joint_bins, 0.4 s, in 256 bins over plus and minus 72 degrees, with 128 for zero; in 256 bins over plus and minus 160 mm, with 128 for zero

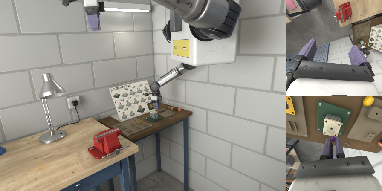R joints -49 39 24 87 55 -57 11, 79 -616 98, 1 0 -100, -58 -82 0, 12. L joints 112 13 -86 94 113 -97 84, 448 -30 691, 0 0 -100, 0 -100 0, 94. Torso joints 674. Base. Camera 385 841 618, -13 -95 -27, -99 16 -6

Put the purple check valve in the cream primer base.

133 130 123 121 129 130 119 24 128 128 128 128 128 128 128 255 128 128 128 128
